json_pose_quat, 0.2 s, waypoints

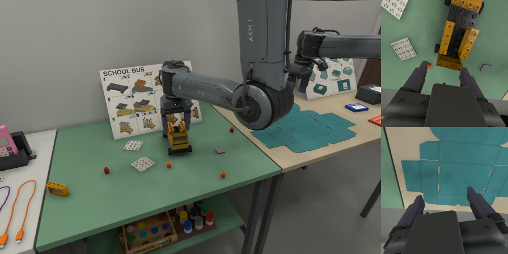R 170 -291 966, 0 0 -100, 0 -100 0, 94. L 315 222 904, 0 0 -100, -30 -95 0, 72. Base. Camera -282 600 1332, 69 -51 -51, -60 -80 0
{"right": {"position": [0.170, -0.291, 0.966], "rotation": [0.000, 1.000, 0.000, 0.000], "gripper": 0.094}, "left": {"position": [0.315, 0.222, 0.904], "rotation": [0.001, 0.988, -0.152, 0.001], "gripper": 0.072}, "base": [0.000, 0.000, 0.000]}

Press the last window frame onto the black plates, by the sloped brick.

{"right": {"position": [0.170, -0.290, 0.965]}, "left": {"position": [0.321, 0.266, 0.907], "rotation": [0.000, 1.000, -0.011, -0.001], "gripper": 0.075}}
